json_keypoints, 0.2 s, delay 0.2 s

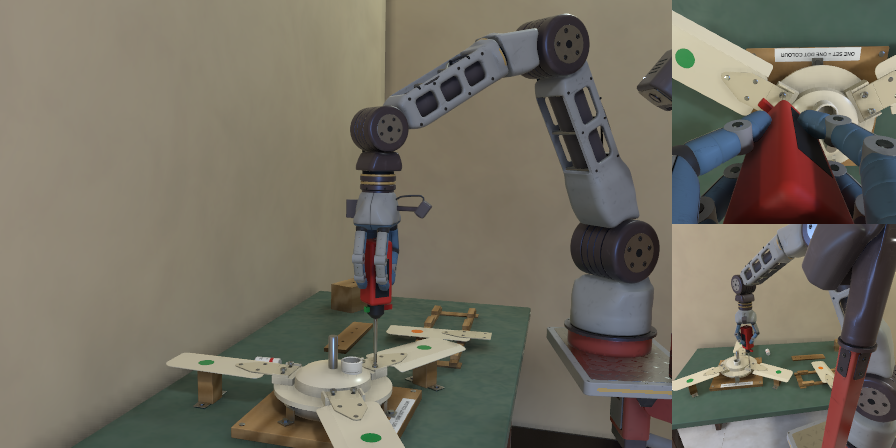R 761 275 1026, 1 1 -100, 20 98 1, 17, tips 19 -16 144, 18 18 146, -18 18 146, -18 -17 145. Base. Camera 702 1385 1264, 11 -99 -13, -99 -11 0
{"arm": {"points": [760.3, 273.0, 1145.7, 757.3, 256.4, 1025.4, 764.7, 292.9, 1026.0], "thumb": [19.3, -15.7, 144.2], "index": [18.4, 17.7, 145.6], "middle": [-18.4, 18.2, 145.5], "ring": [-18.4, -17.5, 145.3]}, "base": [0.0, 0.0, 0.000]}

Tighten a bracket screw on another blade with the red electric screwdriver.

{"arm": {"points": [765.3, 298.8, 1208.9, 765.0, 290.1, 1088.7, 768.5, 312.2, 1089.2], "thumb": [17.9, 21.0, 119.4], "index": [18.4, -34.5, 103.2], "middle": [-18.4, -34.0, 103.3], "ring": [-16.4, 34.2, 103.2]}}
